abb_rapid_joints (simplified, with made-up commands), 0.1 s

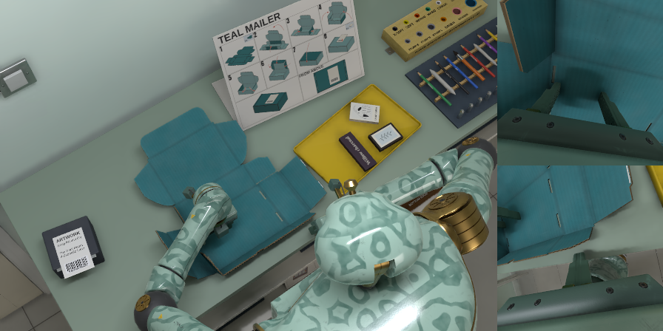R joints 38 56 -84 134 39 -73 112, 300 -143 36, 35 31 -89, -3 -94 -34, 0. L joints 54 18 -73 85 83 -106 94, 449 69 15, 4 0 -100, -2 -100 0, 72. Torso joints 383. Base. Camera -100 333 1570, 38 -26 -89, -57 -82 -1
T_ROB_R: MoveAbsJ [38.4,55.6,-84.4,134.3,39.3,-73.3,111.9], v10, fine, tool0;
T_ROB_R: g_MoveTo 0.0;
T_ROB_L: MoveAbsJ [53.9,18.1,-73.3,85.2,83.0,-105.6,94.1], v10, fine, tool0;
T_ROB_L: g_MoveTo 71.9;
Set_torso [383.2];
Set_base [0.0,0.0,0.0];

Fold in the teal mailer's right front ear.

T_ROB_R: MoveAbsJ [38.8,55.5,-84.3,134.0,40.0,-73.2,111.6], v20, fine, tool0;
T_ROB_L: MoveAbsJ [53.0,17.9,-73.5,83.9,81.2,-103.7,92.6], v60, fine, tool0;
Set_base [0.0,0.1,0.0];
